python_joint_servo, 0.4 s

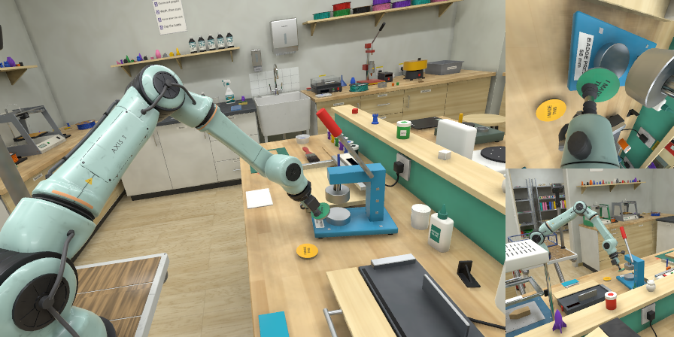R joints -65 57 -27 91 24 12 104, 790 355 935, 46 15 -87, 83 28 48, 0. Camera 605 -379 1423, 1 92 -39, 99 -7 -13
arm.servo_j([-1.142, 0.988, -0.464, 1.593, 0.427, 0.208, 1.807])
arm.gripper.move(0.000)

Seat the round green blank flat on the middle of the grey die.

arm.servo_j([-1.097, 1.042, -0.459, 1.481, 0.410, 0.258, 1.815])
